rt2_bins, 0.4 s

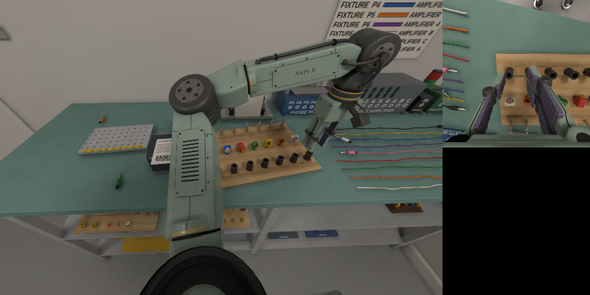R 514 -393 118, 0 1 -100, 3 100 1, 38. Base. Camera 235 -20 451, 69 -18 -70, -25 -97 0

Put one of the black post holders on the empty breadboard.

0 138 117 104 128 128 128 175 128 128 128
